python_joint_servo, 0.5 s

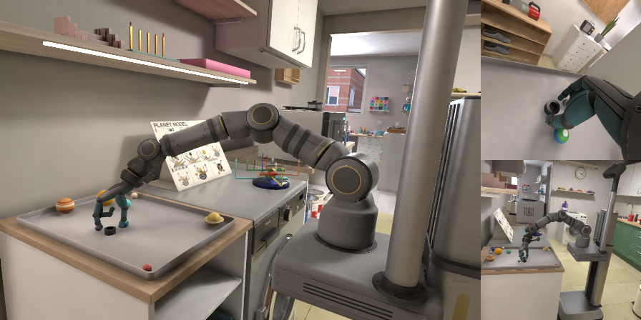R joints 6 60 40 64 -10 35 -28, 603 249 27, -12 12 -98, 70 72 0, 23, tips 13 14 104, 13 63 105, 6 36 62. Torso joints 526. Base. Camera -21 719 348, 46 -87 -18, -88 -48 5
arm.servo_j([0.109, 1.052, 0.704, 1.125, -0.167, 0.616, -0.484])
arm.gripper.move(0.023)
arm.move_thumb(0.013, 0.014, 0.104)
arm.move_index(0.013, 0.063, 0.105)
arm.move_middle(0.006, 0.036, 0.062)
torso.move(0.526)
base.move(0.000, 0.000, 0.000)

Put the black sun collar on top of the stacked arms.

arm.servo_j([0.106, 1.067, 0.699, 1.135, -0.170, 0.592, -0.488])
arm.gripper.move(0.012)
arm.move_thumb(0.013, 0.020, 0.104)
arm.move_index(0.013, 0.054, 0.105)
arm.move_middle(0.005, 0.036, 0.063)
